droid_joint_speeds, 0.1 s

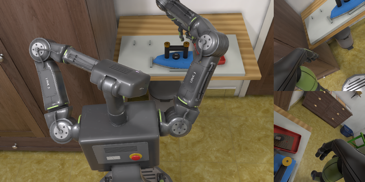R joints 154 26 -142 83 117 -115 128, 430 -320 239, -1 1 -100, -26 -96 -1, 36, tips 15 21 124, 24 72 125, 7 72 125, -10 40 66, -22 39 59. L joints 131 13 -77 130 108 -95 119, 230 -7 132, -12 0 -99, -99 0 12, 96, tips 15 12 123, 21 -106 124, 4 -106 125, -13 -107 122, -28 -104 102. Torso joints 248. Base. Camera -554 -101 1074, 64 3 -77, -4 -100 -7

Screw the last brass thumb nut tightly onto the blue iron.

done
